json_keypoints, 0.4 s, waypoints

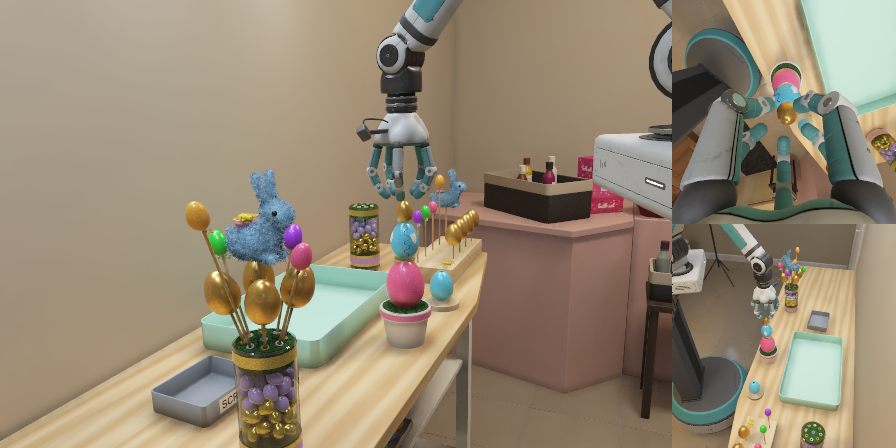R 463 -271 317, 0 1 -100, -14 -99 0, 46, tips 0 -31 147, 30 -9 147, 18 25 146, -18 24 146, -29 -9 146. Base. Camera 462 848 507, 12 -97 -22, -99 -11 -4
{"arm": {"points": [463.3, -271.2, 437.0, 467.7, -238.1, 317.2, 458.3, -303.1, 316.9], "thumb": [0.0, -31.1, 146.7], "index": [29.6, -9.4, 146.5], "middle": [18.2, 25.0, 146.3], "ring": [-18.3, 24.3, 146.3], "little": [-28.9, -9.4, 146.3]}, "base": [0.0, 0.0, 0.000]}

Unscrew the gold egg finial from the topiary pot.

{"arm": {"points": [460.0, -278.5, 398.9, 475.9, -249.8, 278.9, 443.2, -307.0, 279.0], "thumb": [0.0, -31.5, 146.6], "index": [29.7, -9.4, 147.2], "middle": [18.1, 25.1, 146.0], "ring": [-18.6, 24.6, 146.4], "little": [-29.4, -9.5, 146.7]}}
